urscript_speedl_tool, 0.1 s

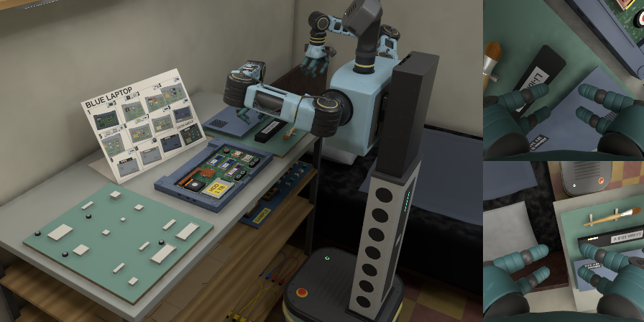R 294 723 1807, -2 100 -3, -67 -4 -74, 37, tips 19 -26 110, 19 28 112, -19 28 112, -19 -28 112. L 47 850 1634, -1 100 0, -99 -1 -15, 34, tips 19 25 110, 19 -25 110, -19 -25 110, -19 25 110. Base. Camera 1740, 0 53 85, 100 0 0

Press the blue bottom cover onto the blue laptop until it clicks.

speedl(in_tool([-0.120, 0.030, 0.061, -0.06, 0.01, -0.13]), a=5) # right
rq_move(176) # right
set_thumb([0.000, 0.011, -0.007]) # right
set_index([0.000, -0.014, -0.004]) # right
set_middle([0.000, -0.014, -0.004]) # right
set_ring([0.000, 0.011, -0.004]) # right
speedl(in_tool([-0.045, 0.045, -0.013, -0.07, 0.04, -1.84]), a=5) # left
rq_move(177) # left
set_thumb([0.000, 0.000, 0.000]) # left
set_index([0.000, 0.000, 0.000]) # left
set_middle([0.000, 0.000, 0.000]) # left
set_ring([0.000, 0.000, 0.000]) # left
set_base([0.000, 0.000, 0.00])
